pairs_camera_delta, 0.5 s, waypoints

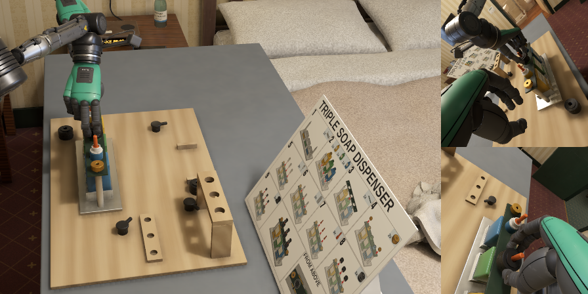R -278 -45 1390, -4 83 56, 2 56 -83, 27, tips 13 25 124, 24 67 125, 5 67 125, -10 43 56, -22 42 51. L -358 -236 1557, 14 92 35, -38 -28 88, 20, tips 15 -29 125, 24 -64 125, 6 -64 126, -10 -40 66, -21 -39 59. Base. Camera 902, 4 -82 -56

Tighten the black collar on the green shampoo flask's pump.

R: position x=+3 y=+0 z=+1 rotation rx=-0.6 ry=+15.1 rz=+10.5 grip=-15 thumb thumb_x=+7 thumb_y=+17 thumb_z=-4 index index_x=-2 index_y=-7 index_z=-2 middle middle_x=+0 middle_y=-6 middle_z=-1 ring ring_x=+0 ring_y=+0 ring_z=+0 little little_x=+0 little_y=+0 little_z=+0 | L: position x=+1 y=+1 z=+0 rotation rx=-0.1 ry=+0.0 rz=+0.1 grip=-1 thumb thumb_x=+0 thumb_y=+0 thumb_z=+0 middle middle_x=+0 middle_y=+0 middle_z=+0 ring ring_x=+0 ring_y=+0 ring_z=+0 little little_x=-1 little_y=+0 little_z=-1 | base forward=+0 left=+0 turn_left=+0.0
